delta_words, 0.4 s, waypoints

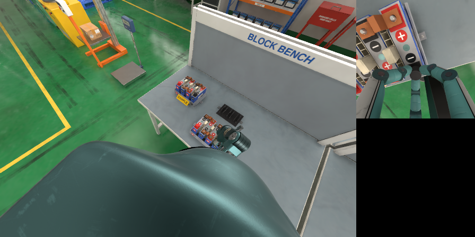R 248 692 225, 0 100 1, -7 1 -100, 17, tips 0 -17 152, 15 9 152, -14 8 152. Base. Camera 822, 0 87 49, 100 0 0

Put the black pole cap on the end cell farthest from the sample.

R down 5 tipaway 0 close 15t500510495i486494493m514494493 B500500500
